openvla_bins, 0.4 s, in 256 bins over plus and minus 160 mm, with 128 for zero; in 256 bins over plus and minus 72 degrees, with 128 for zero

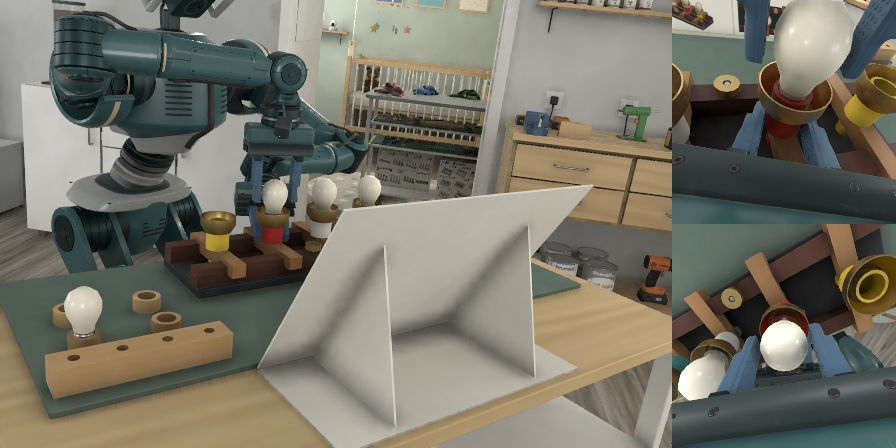R -106 -51 1115, -10 95 30, -93 2 -36, 53. L -114 17 1142, 19 66 -73, -96 -2 -27, 37. Base. Camera 444, 10 -95 -30

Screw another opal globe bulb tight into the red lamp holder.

128 128 128 136 50 104 84 128 128 128 128 128 128 62 128 128 128
